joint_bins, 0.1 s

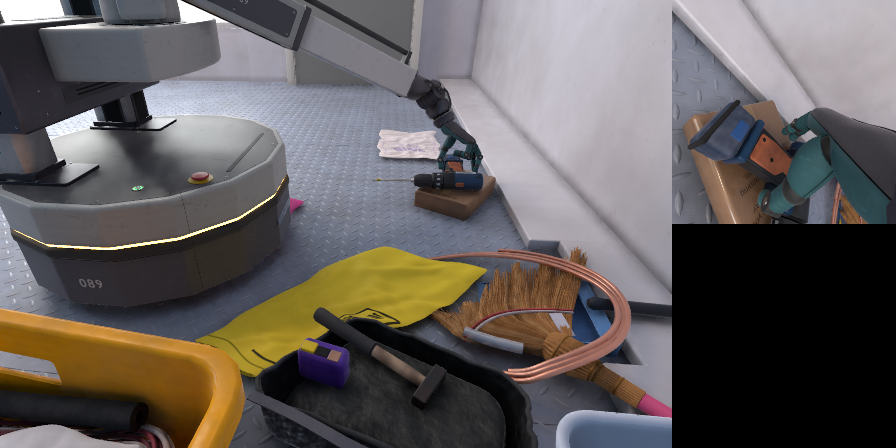R joints -31 65 321 -42 -51 56, 768 326 98, -6 -27 -96, 99 -11 -3, 85, tips 15 -2 122, 24 97 121, 6 99 123, -8 31 78, -18 32 70. Torso joints 141. Camera 535 -839 559, -11 86 -50, 99 12 -1

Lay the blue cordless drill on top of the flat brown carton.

128 132 122 130 126 125 244 128 128 128 128 128 128 128 128 128 128 128 128 128 128 128 128
